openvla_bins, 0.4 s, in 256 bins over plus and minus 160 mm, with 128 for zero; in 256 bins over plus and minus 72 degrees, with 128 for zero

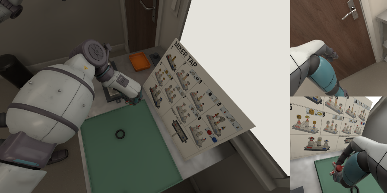R -63 16 591, -2 51 86, 92 34 -18, 6, tips 22 40 152, 27 77 154, 9 56 78. L -444 -640 862, -2 52 85, -91 34 -23, 119, tips 22 14 152, 30 -130 154, 6 -130 154. Base. Camera 618, 2 -52 -85

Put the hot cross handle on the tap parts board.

136 164 158 128 128 128 0 127 128 128 128 128 128 128 128 128 128 128 128 128 128 128 255 128 128 128 128 128 128 128 128 128 128 128 128
